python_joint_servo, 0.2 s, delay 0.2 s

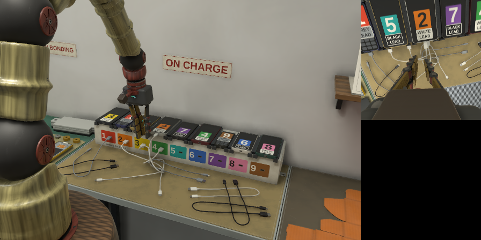R joints 1 16 37 86 -9 36 21, 628 -39 134, 9 -10 -99, -26 -96 7, 19. Torso joints 268. Base. Camera -448 -409 682, 89 20 -40, 23 -97 3
arm.servo_j([0.022, 0.281, 0.638, 1.500, -0.158, 0.637, 0.366])
arm.gripper.move(0.019)
torso.move(0.268)
base.move(0.000, 0.000, 0.000)

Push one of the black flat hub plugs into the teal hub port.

arm.servo_j([-0.126, 0.242, 0.721, 1.554, -0.200, 0.566, 1.063])
arm.gripper.move(0.028)
